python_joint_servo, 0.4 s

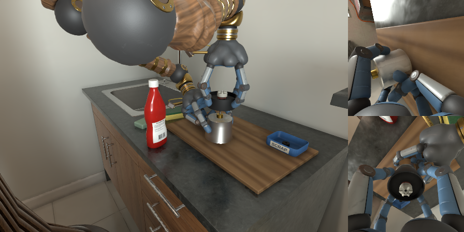R joints 53 30 -73 96 30 -104 30, 637 -250 157, -1 0 -100, 100 -8 -1, 91, tips 0 -55 178, 55 -1 179, 0 55 179, -55 0 178. L joints -45 36 63 40 19 -73 -66, 640 -216 21, -7 -78 -62, -67 50 -55, 13, tips 0 -37 113, 71 2 179, -2 -70 179, 22 0 130. Torso joints 622. Base. Camera 140 -651 365, 55 73 -40, 80 -61 -2
right.servo_j([0.921, 0.532, -1.274, 1.672, 0.522, -1.809, 0.527])
right.gripper.move(0.091)
right.move_thumb(0.000, -0.055, 0.178)
right.move_index(0.055, -0.001, 0.179)
right.move_middle(0.000, 0.055, 0.179)
right.move_ring(-0.055, 0.000, 0.178)
left.servo_j([-0.792, 0.637, 1.094, 0.696, 0.330, -1.276, -1.149])
left.gripper.move(0.013)
left.move_thumb(0.000, -0.037, 0.113)
left.move_index(0.071, 0.002, 0.179)
left.move_middle(-0.002, -0.070, 0.179)
left.move_ring(0.022, 0.000, 0.130)
torso.move(0.622)
base.move(0.000, 0.000, 0.000)

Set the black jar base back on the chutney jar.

right.servo_j([0.922, 0.528, -1.277, 1.667, 0.518, -1.803, 0.523])
right.gripper.move(0.076)
right.move_thumb(0.000, -0.042, 0.175)
right.move_index(0.036, 0.000, 0.173)
right.move_middle(0.000, 0.036, 0.173)
right.move_ring(-0.037, 0.000, 0.173)
left.servo_j([-0.791, 0.637, 1.092, 0.693, 0.324, -1.273, -1.145])
left.gripper.move(0.001)
left.move_thumb(0.000, -0.034, 0.122)
left.move_index(0.052, -0.009, 0.176)
left.move_middle(0.008, -0.051, 0.176)
left.move_ring(0.027, 0.000, 0.118)
